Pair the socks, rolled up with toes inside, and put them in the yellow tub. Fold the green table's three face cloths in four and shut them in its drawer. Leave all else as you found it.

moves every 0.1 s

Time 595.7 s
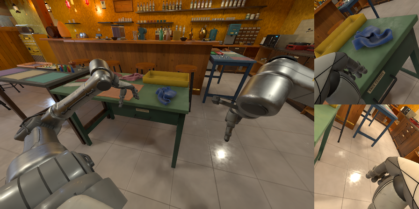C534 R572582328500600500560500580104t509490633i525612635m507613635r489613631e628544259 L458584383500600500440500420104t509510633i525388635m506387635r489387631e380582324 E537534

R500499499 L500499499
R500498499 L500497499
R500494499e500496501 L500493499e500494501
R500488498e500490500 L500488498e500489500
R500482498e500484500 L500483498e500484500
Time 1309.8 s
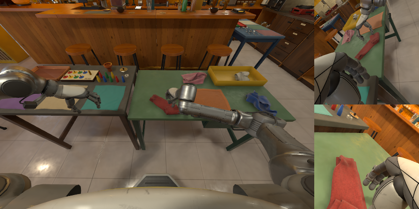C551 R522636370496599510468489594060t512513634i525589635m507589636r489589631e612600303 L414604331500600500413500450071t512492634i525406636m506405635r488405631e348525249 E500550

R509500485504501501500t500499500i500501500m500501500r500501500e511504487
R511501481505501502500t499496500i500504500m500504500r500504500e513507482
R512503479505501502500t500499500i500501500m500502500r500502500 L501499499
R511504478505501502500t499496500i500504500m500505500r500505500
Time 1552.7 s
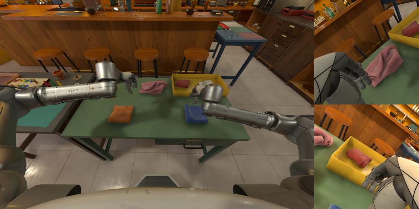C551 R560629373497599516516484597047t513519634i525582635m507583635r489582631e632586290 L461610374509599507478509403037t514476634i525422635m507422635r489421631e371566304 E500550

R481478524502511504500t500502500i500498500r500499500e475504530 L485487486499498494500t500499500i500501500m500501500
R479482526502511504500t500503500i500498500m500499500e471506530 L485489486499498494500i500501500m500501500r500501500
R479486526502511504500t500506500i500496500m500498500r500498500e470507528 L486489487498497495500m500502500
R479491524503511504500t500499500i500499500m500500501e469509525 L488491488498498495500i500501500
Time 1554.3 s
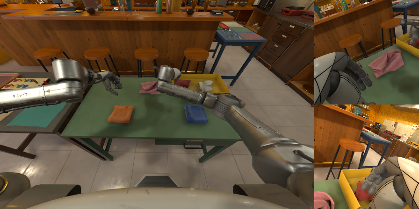C551 R525621414498592538573475564034t514526634i525575635m507576635r489576631e577593324 L445599358532595503490506401031t515473634i525426635m506425635r489425631e353553279 E500550

R482501517503508502500i500499500e464495508 L497498495499499498500t500499500
R487501512503506502500 L499499496500499498500
R491499509503504501500 L500498497
R496499504
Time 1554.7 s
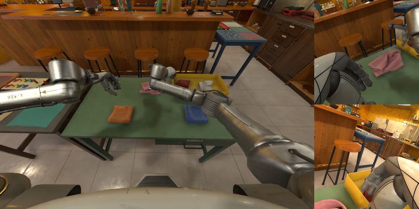C551 R519622420500591541579474556033t514526634i525575635m507575635r489576631e566592326 L444598357534594502492505400029t515472634i524427635m506426635r489426631e352552277 E500550

R499499501501501500500
L501499499
hold
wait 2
R502499499
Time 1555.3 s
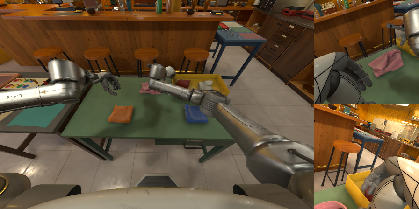C551 R518622420501591542579474555033t514526634i525575635m507575635r489576631e565592326 L444598357534594502492505400029t515472634i524427635m506426635r489426631e352552277 E500550

L502499499
hold
hold
hold
R502500502500500501500t500501500
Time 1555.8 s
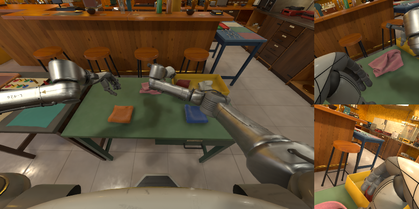C551 R519622420501591542579474555033t514526634i525575635m507575635r489576631e565592326 L444598357534594502492505400029t515472634i524427635m506426635r489426631e352552277 E500550

R502502505499501502500m500499500r500499500
R502504510499501503500t500504500i500498500
R501505513500501504500t500501500i500499500m500499500r500499500
R502508515500501505500t500504500i500498500m500499500r500499500
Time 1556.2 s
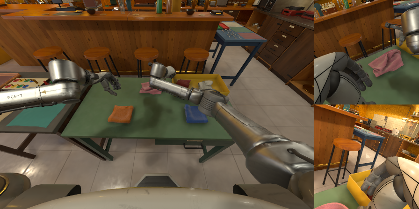C551 R519624425498591541581478554029t515528634i525573635m507574635r489575631e562591327 L444598357534594502492505400029t515472634i524427635m506426635r489426631e352552277 E500550

R502510516499502506500t500501500i500499500m500499500r500498500
R503512515499502506500m500499500r500499500
R502513514499502506500i500499500m500499500r500498500
R501515512500502505500m500499500r500499500
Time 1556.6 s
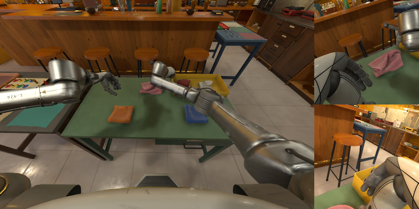C551 R519629431491592539584485553027t515530634i525572635m507573635r489573631e557590327 L444598357534594502492505400029t515472634i524427635m506426635r489426631e352552277 E500550

R501516510500502504500t500501500i500499500m500499500r500498500
R501516507500502504500t500503500i500499500
R502513505t501509498i500496499m500498499
R501510503500501502500t500499500i500499500m500499500
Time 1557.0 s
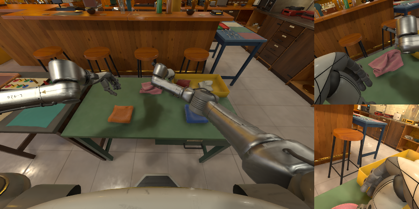C551 R519636435487591539586490551022t516533634i525570635m507572635r489571631e551590327 L444598357534594502492505400029t515472634i524427635m506426635r489426631e352552277 E500550

R501507501500501502500t500497500
R501504500i500502501
hold
hold
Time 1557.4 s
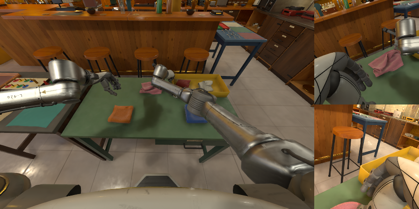C551 R519638436486591539586492550025t515530634i525571636m507571635r489571631e549590327 L444598357534594502492505400029t515472634i524427635m506426635r489426631e352552277 E500550

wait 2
R501500498
R501502499
R501503499
R501504500
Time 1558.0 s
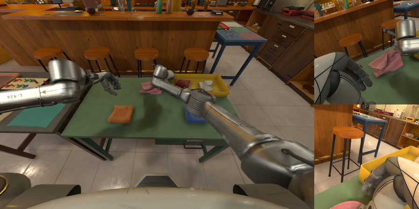C551 R519640437486591539586492550025t515530634i525571636m507571635r489571631e549590326 L444598357534594502492505400029t515472634i524427635m506426635r489426631e352552277 E500550

R501506500
R501507499
R501508499
R501508498
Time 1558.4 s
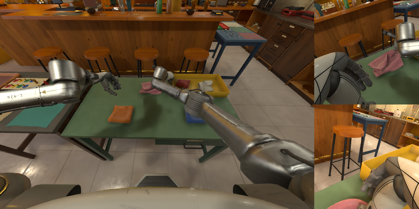C551 R518643437486591539586492550025t515530634i525571636m507571635r489571631e546591326 L444598357534594502492505400029t515472634i524427635m506426635r489426631e352552277 E500550

R502509498
R502509498r499501500
R502508498
R501506498r499502500
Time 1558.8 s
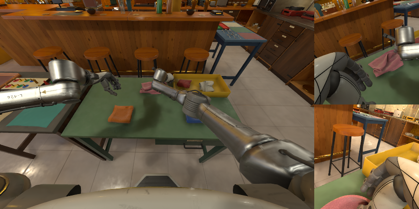C551 R519647437487591539586491550025t515530634i525571636m507571635r488571631e543591325 L444598357534594502492505400029t515472634i524427635m506426635r489426631e353553277 E500550

R501504498
R501502498t500500501
R501501498
hold
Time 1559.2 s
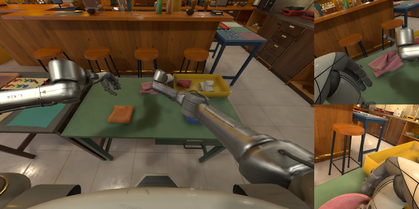C551 R518648437486591539586492550024t515531634i525571636m507571635r488573631e542591325 L444598357534594502492505400029t515472634i524427635m506426635r489426631e353553277 E500550

Rr501499500
hold
Rt500498500
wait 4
R501500497t500501500i500497500m500498500r500498500
R500500496500500499500t500502499i500497499m500499500r500495500
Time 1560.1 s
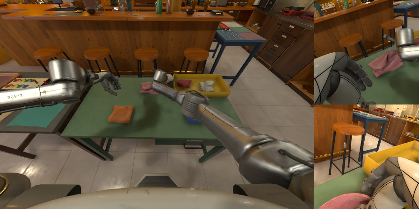C551 R518648437486591539586492550023t515531634i525571636m507571635r489571631e542591325 L444598357534594502492505400029t515472634i524427635m506426635r489426631e352553277 E500550

R500501496t501508498i499494498m500498499r500494500
Rt500501500i500497500m500498500r500498500
R500500497t500501501i500497501m500496500r500497500
R500500496r500496500
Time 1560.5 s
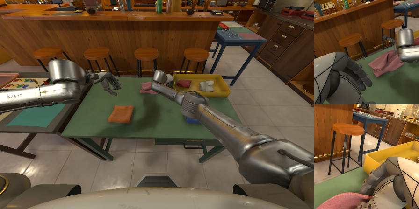C551 R518649437487591539586491550015t516536633i525566635m507568635r489566631e541592325 L444598357534594502492505400029t515472634i524427635m506426635r489426631e353553277 E500550

R500500496501500500500t500501501i500495500m500496500r500495500
Rt500502501m500496500
Rt500502501m500496501
Rt500502499i500497499m500499499r500498500
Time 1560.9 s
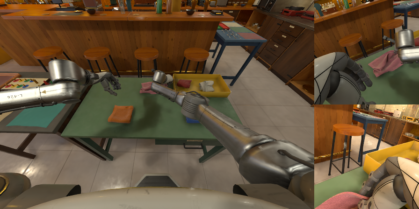C551 R517649437487591540586491550008t517538634i525561635m507563636r489562631e542592325 L444598357534594502492505400029t515472634i524427635m506426635r489426631e352553277 E500550

R501500498t501509497i499493498m500497499r500494500
Rt501516495i499490497m500495498
Rt501516495i499491497
R501499497t501514495
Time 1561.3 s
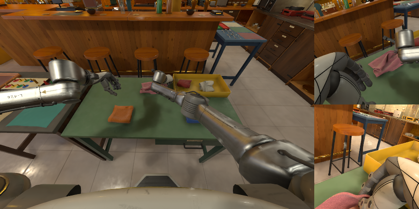C551 R517649437487591540586491550001t517542633i525558635m507562635r489557632e542592324 L444598357534594502492505400029t515472634i524427635m506426635r489426631e353553277 E500550

Rt501514495i498491497m499495498r500498499
Rt501514495
Rt501514495r500498500
Rt501515495m500495498r500498500
Rt501515495
Rt501515495
Rt501515494i498490496m500494498r500498499
Rt501515494
Rt501515494
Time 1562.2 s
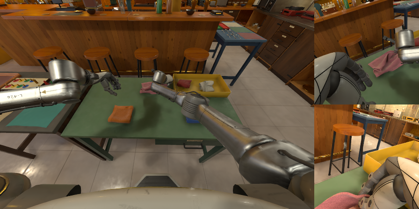C551 R517649436487591540586491550001t517542634i525557635m506561635r489556632e542593324 L444598357534594502492505400029t515472634i524427635m506426635r489426631e352552277 E500550

R500497497t501516494r500498500e499497502
R499492495500499500500t501516494
R499485493500498499500t501516494
R498479491501497499500t501516494
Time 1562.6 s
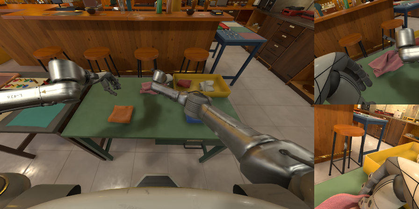C551 R517646435487591540586490551000t517542634i525557635m506560635r489554632e547592325 L444598357534594502492505400029t515472634i524427635m506426635r489426631e353552277 E500550

R497473489501496498500t501516494
R497468486501495498500t501516494 L501499498
R498465485501493498500t501516494
R500465484501492499500t501516494e530497501
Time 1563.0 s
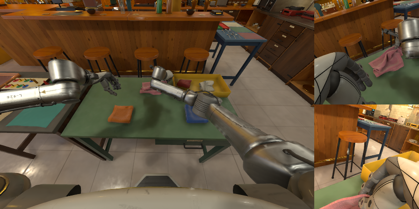C551 R515634430487591540581487556000t517542634i525557635m506560635r489554632e558593326 L444598357534594502492505400029t515472634i524427635m506426635r489426631e352552277 E500550

R503466482501491500500t501516494e532495502
R504467480500490501500t501516494
R505468480500490501500t501516494
R505467479500490500500t501516494
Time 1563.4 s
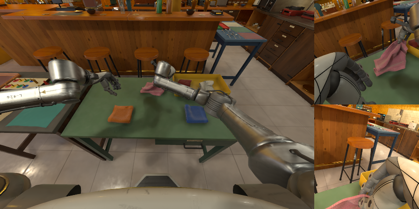C551 R516621423481590539573486567000t517542634i525557635m506560635r489554632e571592325 L444598357534594502492505400029t515472634i524427635m506426635r489426631e352552277 E500550

R506467478500490500500t501516494
R506468478500490500500t501516494e527492498
R507469478500490501500t501516494e527490498
R506468478500490501500t501516494 L501499499500500500500
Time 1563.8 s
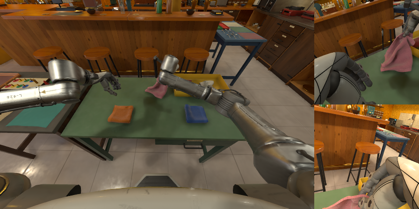C551 R518608414476590537563486576000t517542634i525557635m506559635r489554632e583589324 L444598357534594502492505400029t515472634i524427635m506426635r489426631e352552277 E500550

R507468478499489501500t501516494
R507468478500489501500t501516494
R508468478500488501500t501515494
R508469478500488501500t501515494
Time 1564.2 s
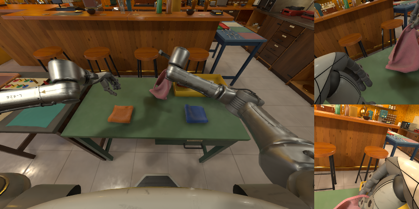C551 R520595405470589533551486585000t517542634i525557635m506559635r489554632e593586322 L444598357535594502492505400029t515472634i524427635m506426635r489426631e352552277 E500550

R509469477500488501500t501515494e525485495
R510470477500488501500t501515494
R510469478500488501500t501515494
R510469478500488501500t501515494
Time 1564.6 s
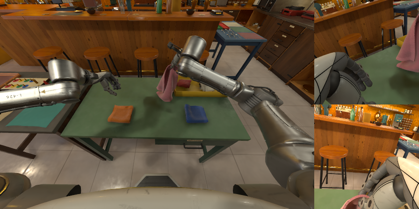C551 R523583396464589528536486592000t517542634i525557635m506559635r489554632e604580319 L444598357535594502492505400029t515472634i524427635m506426635r489426631e352552277 E500550

R510470478500489501500t501515494
R509470478500489501500t501515494
R509470479500488502500t501515494
R508470479500486502500t501515494
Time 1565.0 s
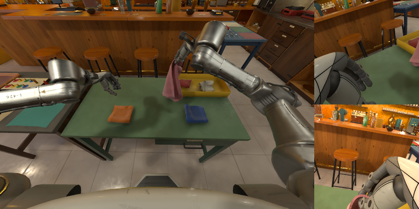C551 R527570387458588522521486597000t517542634i525557635m506559635r489554632e612575316 L444598357535594502492505400029t515472634i524427635m506426635r489426631e352552277 E500550

R508471480500486502500t501515494e520483490
R508471480500486503500t501515494
R508473482499487503500t501515494
R507477484499488502500t501515494
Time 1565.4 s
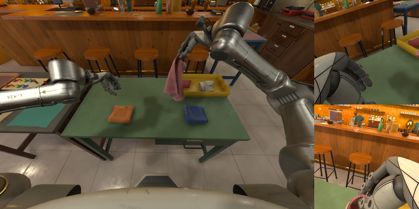C551 R529560379452587513502486599000t517543633i525557635m506558635r489554632e620569312 L444598357535594502492505400029t515472634i524427635m506426635r489426631e352552277 E500550

R505481487500491502500t501515494
R503485490500493502500t501515494
R502491494500495501500t501515494
R501495497t501515494
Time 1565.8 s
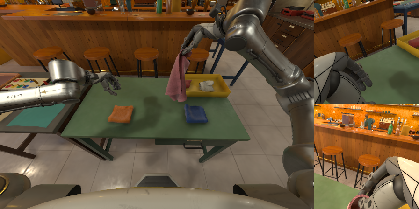C551 R530553375449586508492486599000t517543633i525557635m506558635r489554632e623566310 L444598357535594502492505400029t515472634i524427635m506426635r489426631e352552277 E500550

Rt501515495
Rt501515495
Rt501515494
Rt501515494r500499500
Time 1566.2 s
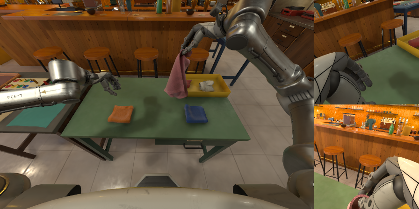C551 R530553375449586507491486599000t517543634i525557635m506559635r489554632e623566310 L444598357535594502492505400029t515472634i524427635m506426635r489426631e352552277 E500550

Rt501515494
Rt501515494
Rt501515494
Rt501515494
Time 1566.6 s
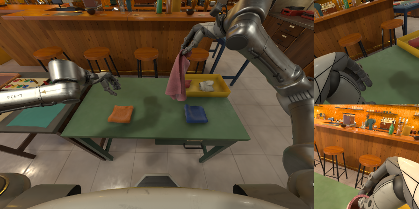C551 R530553375449586507491486599000t517543634i525557635m506558635r489553632e623566310 L444598357535594502492505400029t515472634i524427635m506426635r489426631e352552277 E500550

Rt501515494
Rt501515494
Rt501515494
Rt501515494
